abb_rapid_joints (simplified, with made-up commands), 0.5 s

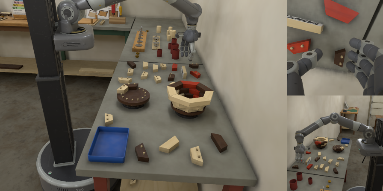R joints 15 65 35 62 -57 72 -85, 776 32 96, 3 0 -100, 7 100 0, 55, tips 0 -40 176, 30 39 178, 0 38 178, -30 39 178. Torso joints 863. Base. Camera 153 -1326 610, 20 85 -49, 98 -22 3
MoveAbsJ [14.9,64.9,35.5,62.2,-56.9,72.3,-85.4], v10, fine, tool0;
g_MoveTo 55.4;
Set_thumb [0.0,-40.4,175.9];
Set_index [30.3,38.6,178.3];
Set_middle [0.0,38.3,178.1];
Set_ring [-30.3,38.7,178.5];
Set_torso [863.1];
Set_base [0.0,0.0,0.0];

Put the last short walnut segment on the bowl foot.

MoveAbsJ [6.3,76.9,32.4,37.3,-57.7,81.0,-91.8], v200, fine, tool0;
g_MoveTo 55.6;
Set_thumb [0.0,-40.4,176.0];
Set_index [30.3,38.7,178.2];
Set_middle [0.0,37.7,178.0];
Set_ring [-30.3,38.8,178.4];
